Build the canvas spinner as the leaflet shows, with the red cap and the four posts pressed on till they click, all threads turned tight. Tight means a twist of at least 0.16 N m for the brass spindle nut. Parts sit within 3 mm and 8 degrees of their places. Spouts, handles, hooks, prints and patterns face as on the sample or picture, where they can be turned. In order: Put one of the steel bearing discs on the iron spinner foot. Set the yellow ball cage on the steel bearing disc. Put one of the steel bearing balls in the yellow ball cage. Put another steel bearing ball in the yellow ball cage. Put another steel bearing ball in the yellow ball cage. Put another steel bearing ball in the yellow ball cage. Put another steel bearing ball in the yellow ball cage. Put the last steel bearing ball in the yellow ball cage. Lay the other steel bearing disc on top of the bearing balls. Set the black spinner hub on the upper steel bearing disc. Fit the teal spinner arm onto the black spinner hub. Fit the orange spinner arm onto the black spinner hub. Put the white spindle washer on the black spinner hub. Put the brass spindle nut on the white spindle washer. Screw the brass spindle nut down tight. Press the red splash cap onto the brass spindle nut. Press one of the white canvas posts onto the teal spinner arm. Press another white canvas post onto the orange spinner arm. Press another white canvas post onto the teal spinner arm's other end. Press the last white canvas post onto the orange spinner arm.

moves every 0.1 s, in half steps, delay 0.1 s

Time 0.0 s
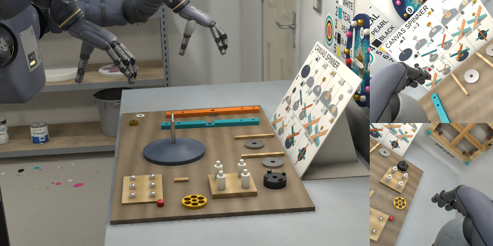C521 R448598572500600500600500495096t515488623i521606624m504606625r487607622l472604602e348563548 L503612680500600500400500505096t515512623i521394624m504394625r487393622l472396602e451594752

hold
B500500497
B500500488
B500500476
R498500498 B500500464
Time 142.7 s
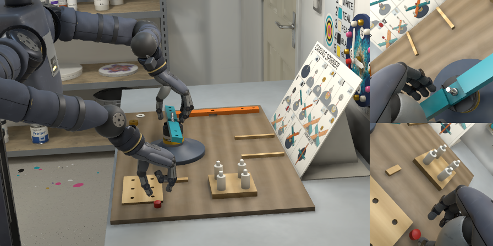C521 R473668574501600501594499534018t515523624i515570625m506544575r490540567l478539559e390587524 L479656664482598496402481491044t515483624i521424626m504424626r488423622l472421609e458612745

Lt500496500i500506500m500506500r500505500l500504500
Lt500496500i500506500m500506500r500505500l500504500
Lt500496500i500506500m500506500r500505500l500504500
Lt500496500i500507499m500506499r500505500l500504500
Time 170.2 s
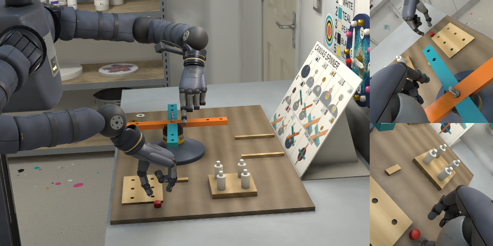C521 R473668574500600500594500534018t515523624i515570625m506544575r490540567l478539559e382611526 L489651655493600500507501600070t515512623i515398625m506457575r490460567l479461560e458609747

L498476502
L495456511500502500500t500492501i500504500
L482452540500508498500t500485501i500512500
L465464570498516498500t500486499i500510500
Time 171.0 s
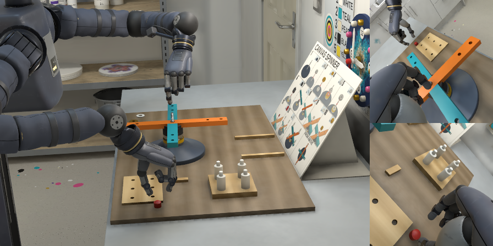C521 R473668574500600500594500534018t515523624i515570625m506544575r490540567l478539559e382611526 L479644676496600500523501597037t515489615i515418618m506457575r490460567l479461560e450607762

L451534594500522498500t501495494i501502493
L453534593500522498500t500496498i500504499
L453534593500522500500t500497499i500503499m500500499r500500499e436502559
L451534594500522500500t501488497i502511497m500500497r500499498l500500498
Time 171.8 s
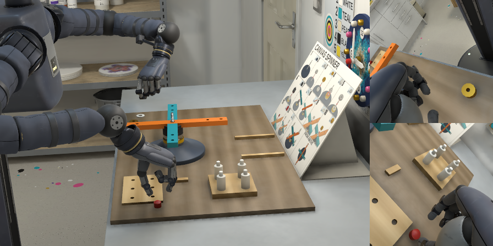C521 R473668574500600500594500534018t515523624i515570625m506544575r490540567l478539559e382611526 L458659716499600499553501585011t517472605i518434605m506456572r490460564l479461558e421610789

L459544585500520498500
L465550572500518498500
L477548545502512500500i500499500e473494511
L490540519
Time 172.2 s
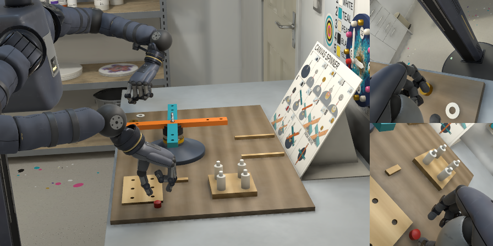C521 R473668574500600500594500534018t515523624i515570625m506544575r490540567l478539559e382611526 L450669733500600499564501576023t517479607i517427608m506456575r490460566l478461559e408609795

L499524506
hold
hold
hold
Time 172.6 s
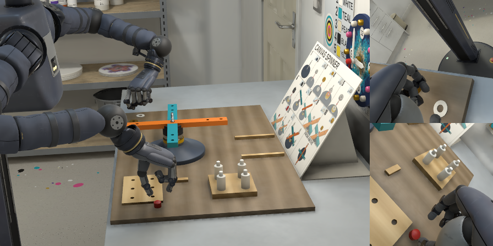C521 R473668574500600500594500534018t515523624i515570625m506544575r490540567l478539559e382611526 L449673735499600499565501576023t517480607i517427608m506456575r490460566l478461559e407609795

L502512500
L504524500
L502530500
L500530500
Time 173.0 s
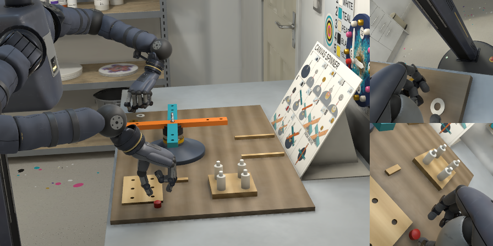C521 R473668574500600500594500534018t515523624i515570625m506544575r490540567l478539559e382611526 L450677735499600499565501576023t517480607i517427608m506456575r490460566l478461559e407610795

L500524502
L500514500
L500506500
hold
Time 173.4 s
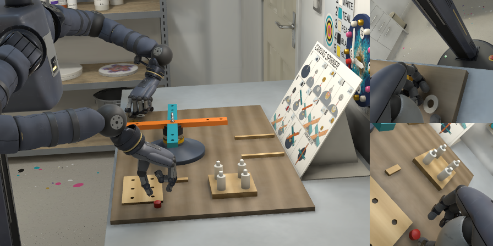C521 R473668574500600500594500534018t515523624i515570625m506544575r490540567l478539559e382611526 L450681735499600499565501576023t517480607i517427607m506456575r490460566l478461559e408612794

Lt500495500i500504501
hold
Li500505500
Lt501498500i501505500
L502502502i501505500
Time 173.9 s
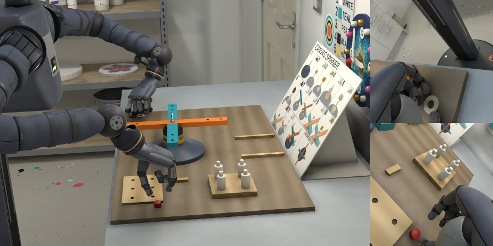C521 R473668574500600500594500534018t515523624i515570625m506544575r490540567l478539559e382611526 L449681735499600499565501576017t517475607i517430608m506456575r490460566l478461559e408612794

Lt500498500i500505500
Lt500498500i500505500
Lt500497500i501505500
Lt500501499i500501499
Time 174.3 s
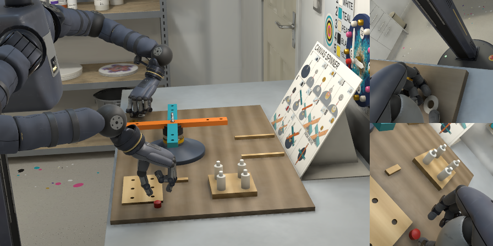C521 R473668574500600500594500534018t515523624i515570625m506544575r490540567l478539559e382611526 L450681735499600499565501576013t517473607i517435608m506456575r490460566l478461559e408612794

Lt500498498i501503498m500500498r500500499l501500499
Lt500497498i501504498m500500497r500500497l501500497
Lt500496499m500500497
Lm500500497r500500497l501500497
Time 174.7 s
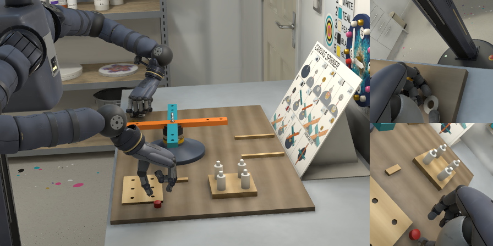C521 R473668574500600500594500534018t515523624i515570625m506544575r490540567l478539559e382611526 L450681735499600500565501576013t518473606i518435607m506456573r490460565l479461558e408612794

Lm500500497r500500497
Lm500500497l500500498
Lm500500497r500500497l500500498
L498496500
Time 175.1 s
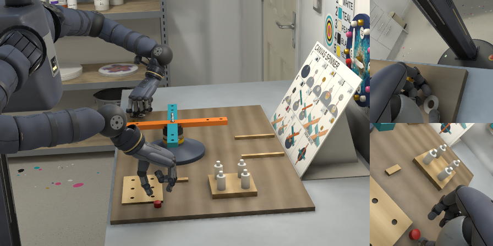C521 R473668574500600500594500534018t515523624i515570625m506544575r490540567l478539559e382611526 L450681735499600500565501576012t518473607i518435608m506456569r490460561l479461555e408612794

L500488498m500500497r500499498l500499498
L502474496t500498499
L505462489500498500500t500499499i500503499r500498499l500499500
L513452467500492500500m500500501r500499501
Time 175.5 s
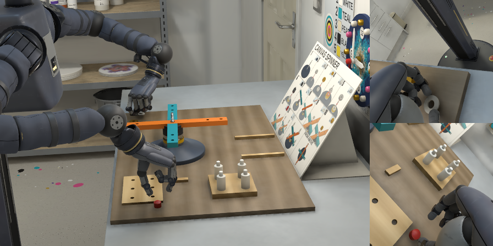C521 R473668574500600500594500534018t515523624i515570625m506544575r490540567l478539559e382611526 L450678734499600499565501576012t518473607i518435608m506456566r490459559l479460553e408611795

L522448441500488500500m500500502l500500501
L528452423500484500500l500500501
L533460412498482500500e556504474
L535466408498482500500
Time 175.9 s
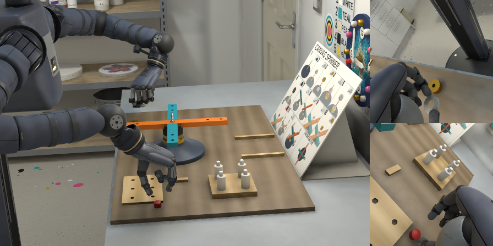C521 R473668574500600500594500534018t515523624i515570625m506544575r490540567l478539559e382611526 L454668723500600500559501581012t518473607i518435608m506456567r490458559l478459554e414611792

L535468408500482500500
L535470408500482500500
L535470408500482500500
L533470408500482498500e562496453
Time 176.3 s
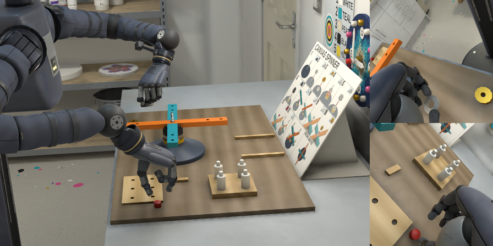C521 R473668574500600500594500534018t515523624i515570625m506544575r490540567l478539559e382611526 L462661703499600500547501588012t518473607i518435608m506456567r490458560l478459554e428613784

L535468408498482498500
L535468410498482500500
L533470408500482500500
L533470408500482498500
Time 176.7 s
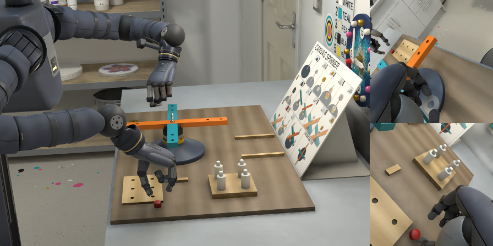C521 R473668574500600500594500534018t515523624i515570625m506544575r490540567l478539559e382611526 L469654683499600499535501594012t518473607i518435608m506456567r490458560l478459554e441613772

L535470408500482498500
L533474412498484498500t500498499i501504499e545484433
L528484421498486500500t500499499e538484438
L520498444
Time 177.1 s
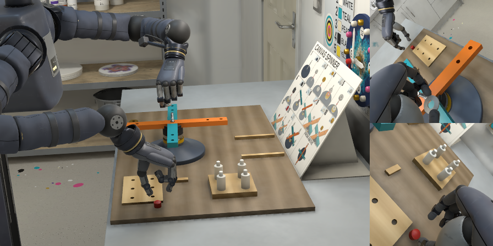C521 R473668574500600500594500534018t515523624i515570625m506544575r490540567l478539559e382611526 L476648663500600499522501597012t518473607i518435608m506456567r490458560l478459554e453610757

L513510469500496498500t499498498i500504498
L507512487m500500499r500500499
Lt499499499i500503499r499500500
L498500502t500499499m500500501
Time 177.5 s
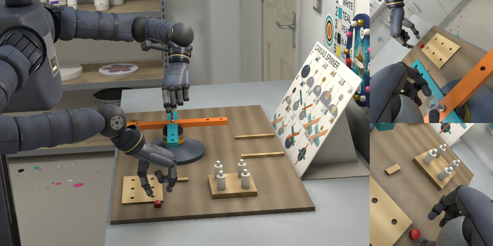C521 R473668574500600500594500534018t515523624i515570625m506544575r490540567l478539559e382611526 L480648654500600499518501598012t518473607i517435608m506456567r490458559l478459554e457610750

Lr500500501
hold
hold
L500504500496500504500
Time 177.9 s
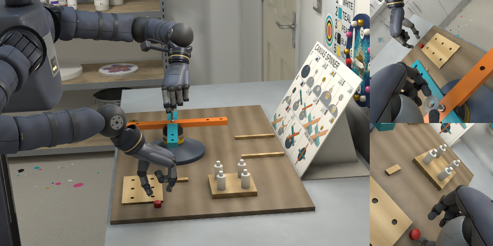C521 R473668574500600500594500534018t515523624i515570625m506544575r490540567l478539559e382611526 L480649654500600499518501598012t518473606i517435608m506456568r490458560l478459554e456610750

L500508500495500507500
L500516500
L500524500
L500530500
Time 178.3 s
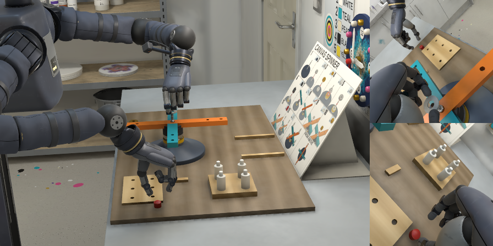C521 R473668574500600500594500534018t515523624i515570625m506544575r490540567l478539559e382611526 L480650654497600497518504598012t518473606i517435608m506456568r490458560l478459554e456612750

L500528500
L500522500
L500514500
Lt500499500i500501500
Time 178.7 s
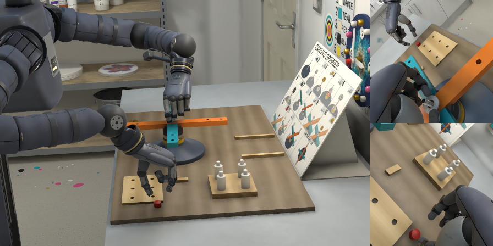C521 R473668574500600500594500534018t515523624i515570625m506544575r490540567l478539559e382611526 L480656654497600497518504598012t518473606i517435608m506456568r490458560l478459554e455615750

L498502500t500501500i500499500
Lt500503500i500497500
Lt500504501i500496500
Lt499505500i499495500
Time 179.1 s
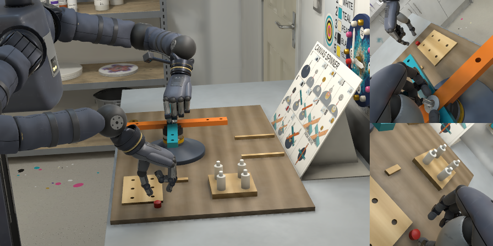C521 R473668574500600500594500534018t515523624i515570625m506544575r490540567l478539559e382611526 L480657654497600497518504598014t518474606i517434608m506456568r490458560l478459554e455615750

hold
hold
hold
hold
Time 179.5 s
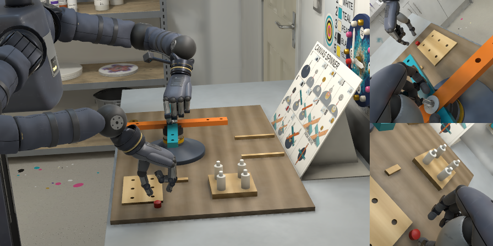C521 R473668574500600500594500534018t515523624i515570625m506544575r490540567l478539559e382611526 L480657654497600497518504598021t517479606i517429608m506456568r490458560l478459554e455615750

L500486500
L500470500
L500452500t500499500i500499500m500500501r500500501l500500501
L500444500i500499499m500500504r500500502l500500502
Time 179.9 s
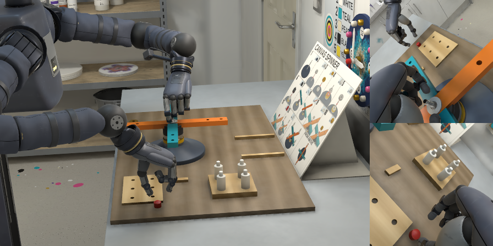C521 R473668574500600500594500534018t515523624i515570625m506544575r490540567l478539559e382611526 L480654654497600497518504598021t517479606i517429608m506456568r490458560l478459554e455614750

L500454500i500500499m500500505r500500503l500500503e506472501
L500468500m500500504l500500502
L500482502r500500502l500500502
Lm500500501r500500502
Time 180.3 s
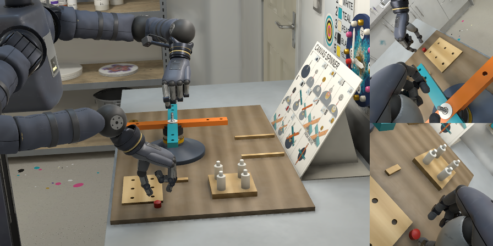C521 R473668574500600500594500534018t515523624i515570625m506544575r490540567l478539559e382611526 L480644654497600497518504598021t517478606i517428608m506456573r490459563l478460557e457609750

L500500500m500500501
Lr500501501l501501501
Lr500501501
Lt500502504i500497506m500500504
Lt501510513i501486515m499495523l500501501
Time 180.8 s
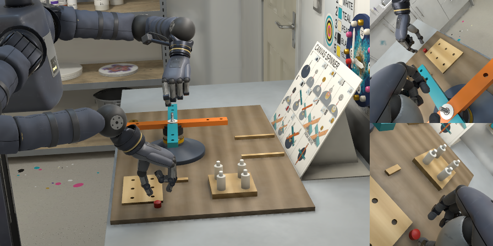C521 R473668574500600500594500534018t515523624i515570625m506544575r490540567l478539559e382611526 L480644654497600497518504598020t517478607i517428608m506457574r490459565l479460559e457608750

Lt502523517i503474516m498477542
Lt498530511i504475509m498446543
Lt498523503i506483501m499449525
Lt498511499i505492499m503462507
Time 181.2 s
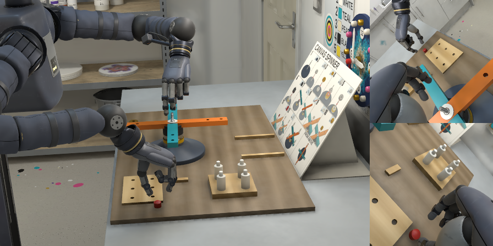C521 R473668574500600500594500534018t515523624i515570625m506544575r490540567l478539559e382611526 L480644654497600497518504598081t517505624i520399625m504420624r490460566l478461560e457608750

Lt499504499m502483500
hold
hold
hold
hold
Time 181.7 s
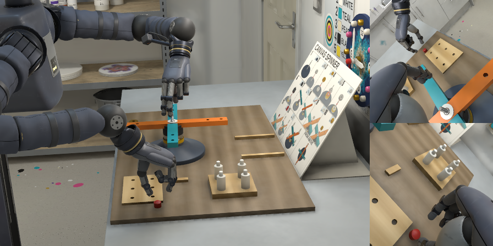C521 R473668574500600500594500534018t515523624i515570625m506544575r490540567l478539559e382611526 L480644654497600497518504598096t515512623i524394624m506393625r490460566l478461560e457608750

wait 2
L493492513t500487501i500512501m500509500
L483486530t500483501i500515501m500512500
L468498558t500485501i500513500m500512500
L454516579t500487500i500512500m500512500
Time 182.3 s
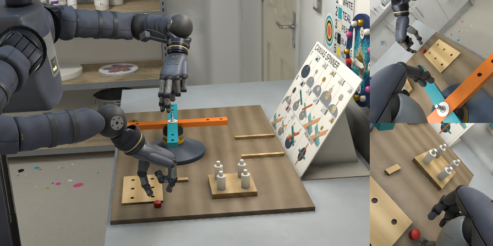C521 R473668574500600500594500534018t515523624i515570625m506544575r490540567l478539559e382611526 L477642658498600497518504598078t515498624i524407625m506403625r490460566l478461560e455608753

L449528590500502500500t500486500i500513500m500512500e441510589
L449530592t500488500i500513500m500512500
L449530590502500500500t500496500i500505500m500512500
L447530588t500498500i500504500m500505500
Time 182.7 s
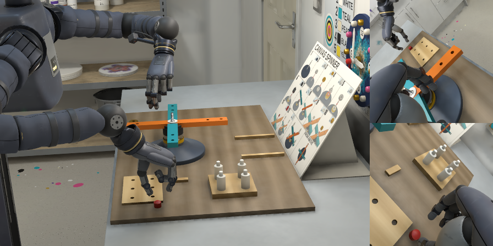C521 R473668574500600500594500534018t515523624i515570625m506544575r490540567l478539559e382611526 L466648678498600497519504598048t515484624i524422625m506418625r490460566l478461560e443610771

L449530590t500498500m500504500
L449532590t501487498i499508499m500505499r500500499l501499499
L449532590502502500500t500499500i500501500m500502500r500500501l501500500
L451534588r500500501
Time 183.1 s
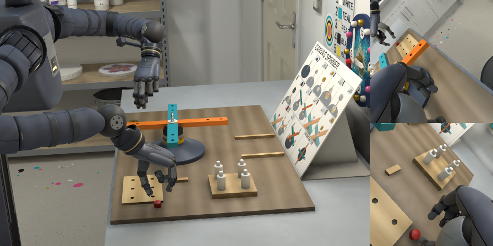C521 R473668574500600500594500534018t515523624i515570625m506544575r490540567l478539559e382611526 L455655697499600497518503598035t516477624i523428625m506426625r490460565l479461559e424611787

L456542579502500500500
L461550566
L474548543i500499500
L490540521
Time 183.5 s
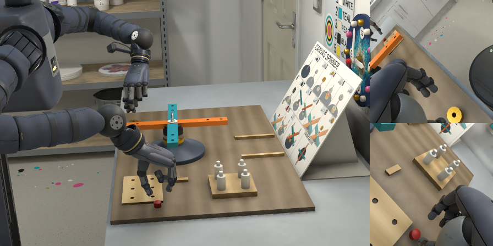C521 R473668574500600500594500534018t515523624i515570625m506544575r490540567l478539559e382611526 L446664713499600498518502598041t515481624i524425625m506425625r490460566l479461560e405608796

L499522506
hold
L500500500
hold
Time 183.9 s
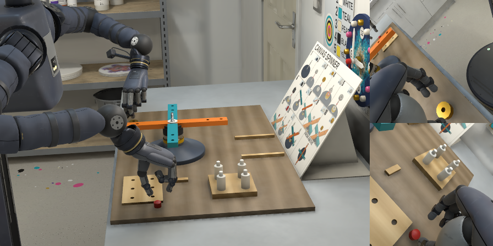C521 R473668574500600500594500534018t515523624i515570625m506544575r490540567l478539559e382611526 L445668715499600498519502598042t515482624i524425625m506425625r490460566l479461560e402608797

L500502500
L502512500
L502524502e504500500
L500530502
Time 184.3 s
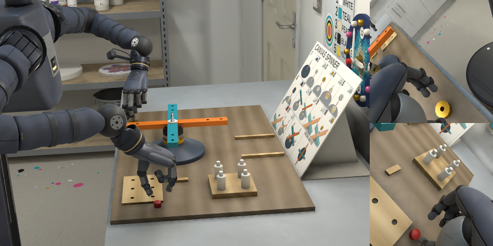C521 R473668574500600500594500534018t515523624i515570625m506544575r490540567l478539559e382611526 L445670715499600498519502598042t515482624i524425625m506425625r490460566l479461560e402609797

L500528502
L500522500
L500516500
hold
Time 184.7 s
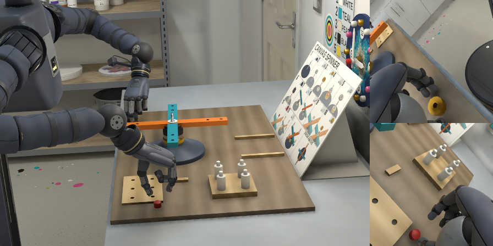C521 R473668574500600500594500534018t515523624i515570625m506544575r490540567l478539559e382611526 L445676715499600498519502598042t515482624i524425625m506425625r490460566l479461560e403610796

hold
Lt500496500i500504500m501504500
Lt500495500i500505500m501505500
Lt500495500i500505500m500505500
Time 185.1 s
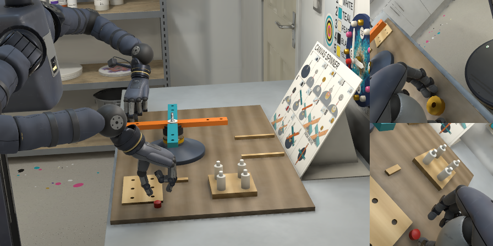C521 R473668574500600500594500534018t515523624i515570625m506544575r490540567l478539559e382611526 L445676715499600498519502598039t515481624i524427625m506427625r490460566l479461560e403610796

Lt500495500i500505500m500505500
Lt500496500i500505500m500505500
Lt500496500i500505500m500505500
Lt500495500i500505500m500505500
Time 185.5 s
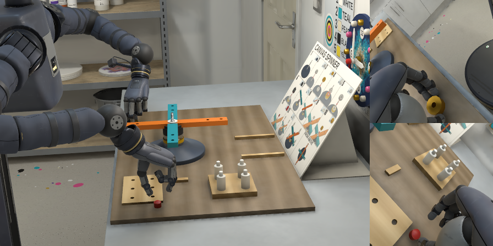C521 R473668574500600500594500534018t515523624i515570625m506544575r490540567l478539559e382611526 L445676715499600498519502598027t515476625i524433625m507433625r490460566l479461560e403610796

Lt500495500i500505500m500501500
Lt500498500i500501500m500501500
Lt500493498i499502499m500503498r500500499l500500499
Lt501488497i499504499m499506498r500500497l500500498
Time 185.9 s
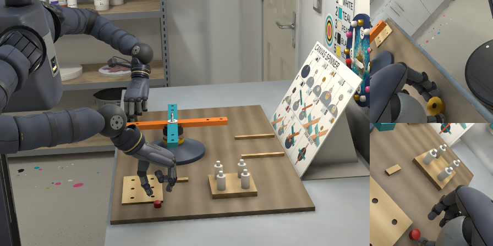C521 R473668574500600500594500534018t515523624i515570625m506544575r490540567l478539559e382611526 L445676715499600498519502598025t515475625i524436626m507434626r490460566l479461560e403610796

Lt501486496i499506498m499507497l501500497
Lr500500497
Lt501486497i499507498m500507498r500500497l501499497
Lr500500497
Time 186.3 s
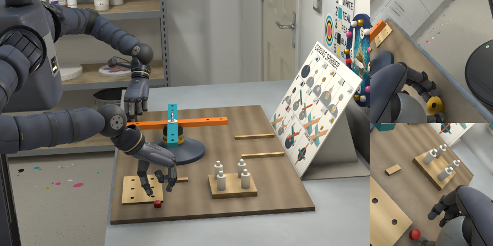C521 R473668574500600500594500534018t515523624i515570625m506544575r490540567l478539559e382611526 L445676715499600498519502598022t515473624i524436625m506435625r490460563l479461557e403610796

Lr500500497l500500498
Li499507498r500500497l500500498
hold
L500492500r500499497l500499498
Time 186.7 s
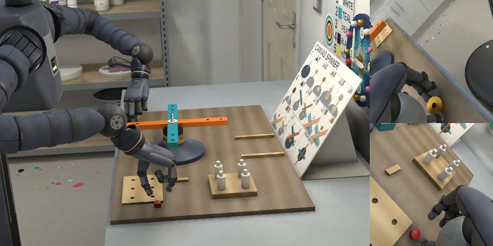C521 R473668574500600500594500534018t515523624i515570625m506544575r490540567l478539559e382611526 L445676715499600498519502598022t515473625i524436625m506435625r490460559l479461554e403610796

L502482498
L507464489500494500500
L512448477500488500500r499499499l500499499
L524444457500478498500
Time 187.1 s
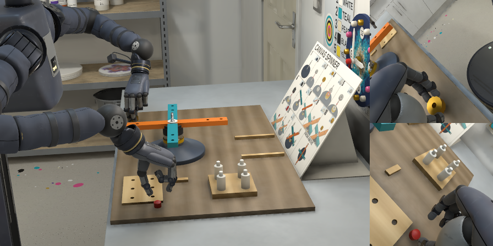C521 R473668574500600500594500534018t515523624i515570625m506544575r490540567l478539559e382611526 L446671714499600498516502599022t515473625i524436625m506435626r491459557l479460552e403609797

L532448440500468500500
L539456432500462500500r500498499l500499499
L541462429500462500500
L541466427498462500500
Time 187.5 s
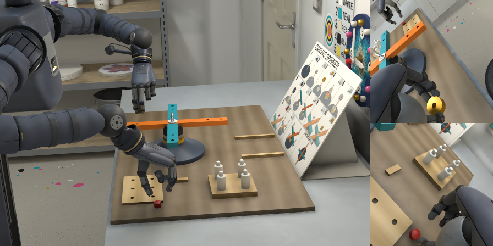C521 R473668574500600500594500534018t515523624i515570625m506544575r490540567l478539559e382611526 L454660701500600499492501600022t515473625i524436625m506435626r490457556l478458551e411610794

L540466425498462500500e570506462
L540466425500462500500
L540468425500462500500
L541468427500460498500
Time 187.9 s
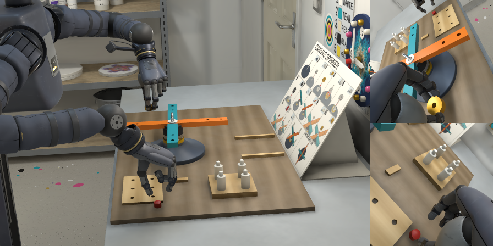C521 R473668574500600500594500534018t515523624i515570625m506544575r490540567l478539559e382611526 L463653685500600498465501594022t515473625i524436625m506435626r490457556l478458550e427612785

L541466427500460498500
L540466425500462500500
L540468425500462500500
L541472427498462500500
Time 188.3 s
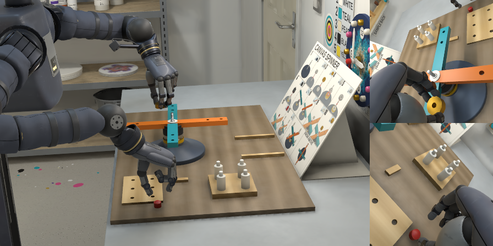C521 R473668574500600500594500534018t515523624i515570625m506544575r490540567l478539559e382611526 L472646669501600499439501579022t515473625i524436625m506435626r490457556l478458550e444613770

L537478430498466500500
L529494447500478500500
L517508468e518498462
L507508487e507498487
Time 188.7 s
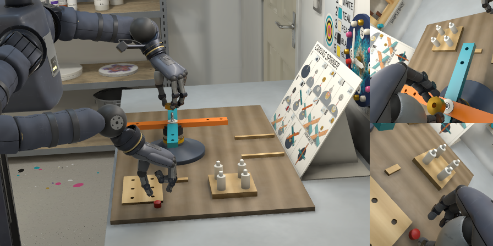C521 R473668574500600500594500534018t515523624i515570625m506544575r490540567l478539559e382611526 L479643655501600499424501565022t515473625i524436625m506435626r490457556l478458550e455612752

L502502498
hold
L500500502500500498500
hold
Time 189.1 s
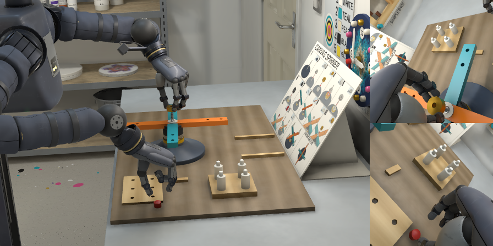C521 R473668574500600500594500534018t515523624i515570625m506544575r490540567l478539559e382611526 L480644654501600498424502565022t515473625i524436625m506435626r490457556l478458550e456612751

hold
L500502498
L500506498502500500500
L500508498
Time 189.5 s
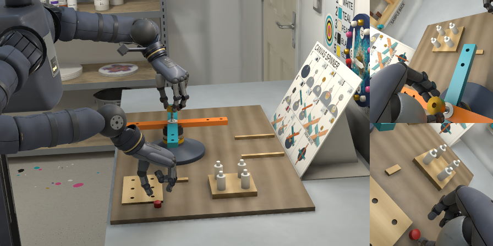C521 R473668574500600500594500534018t515523624i515570625m506544575r490540567l478539559e382611526 L480644654502600499424502565022t515473625i524436625m506435626r490457556l478458550e456612751

L500510500
L498514500
L498518500
L500522500
